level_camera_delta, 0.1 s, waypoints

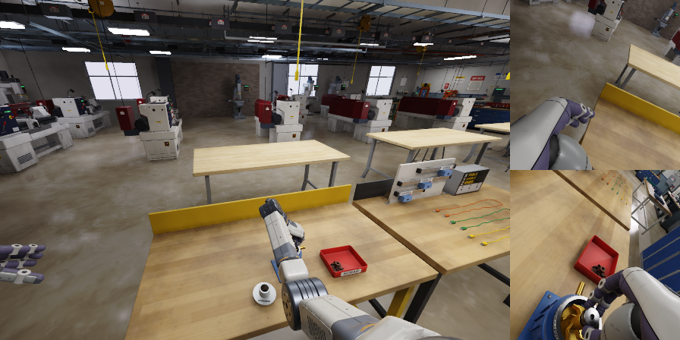R 159 629 649, -1 100 0, 98 0 19, 16, tips 13 30 124, 24 62 125, 6 61 124, -10 42 56, -22 42 51. L -440 330 285, 61 58 53, 72 -14 -68, 96, tips 15 12 123, 21 -106 124, 4 -106 125, -13 -107 122, -28 -104 102. Base. Camera 1643, 0 40 92, 100 0 0

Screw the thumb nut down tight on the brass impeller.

R500499502500540499485t503516496i498493497m501496498r500501500l500500500 L501501501500500500500 B500500500
